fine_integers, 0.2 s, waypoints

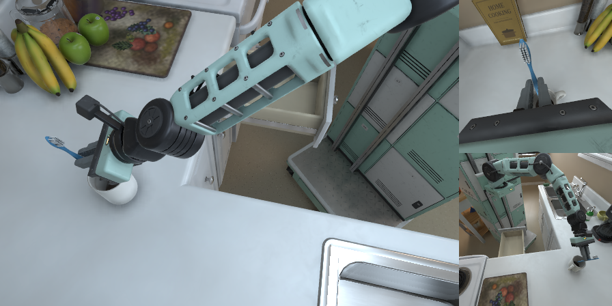R 1014 -213 359, 65 -50 -57, -61 -79 1, 11. Camera 916 135 861, -23 -38 -90, -84 54 -1
101407,-21252,35907,24058,-8121,12610,1079

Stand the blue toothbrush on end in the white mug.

101344,-21161,32370,24065,-8092,12626,29
